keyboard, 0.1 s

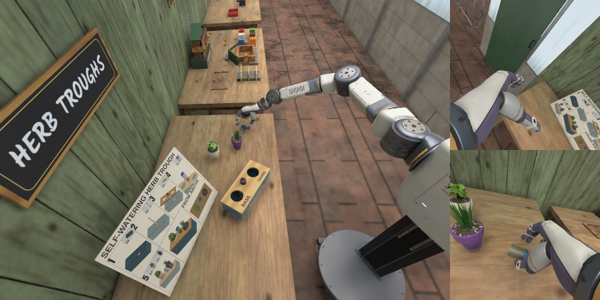R 34 816 866, -32 89 -31, -89 -18 42, 49, tips 15 15 124, 24 79 125, 6 79 125, -10 40 66, -22 39 60. L 221 545 -92, -78 39 50, 50 -11 86, 96, tips 15 12 123, 21 -106 124, 4 -106 125, -13 -107 122, -28 -104 102. Camera 859, -6 76 65, 100 8 0

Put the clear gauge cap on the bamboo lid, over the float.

R> f5 x9 thumb 0 2 0 index 0 -3 0 middle 0 -2 0
